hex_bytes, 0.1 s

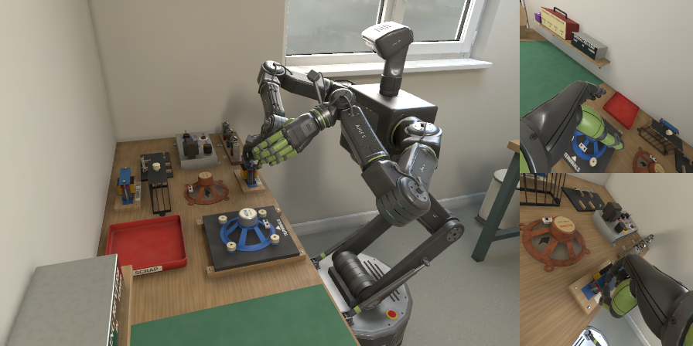R -16 610 1124, 0 100 1, -66 0 75, 1, tips 17 35 105, 19 58 108, 6 45 63, -10 43 56, -22 41 51. L 22 377 835, -77 56 31, 36 -1 93, 96, tips 15 12 123, 21 -106 124, 4 -106 125, -13 -107 122, -28 -104 102. Base. Camera 698, 1 49 87, 100 -2 0

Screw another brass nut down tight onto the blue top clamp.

800800800800800800E938047FF7F37FC80E7FA80080082680080D81A80D7E680D800800800800800800000800800800800800800800800800800800800800800800800800800
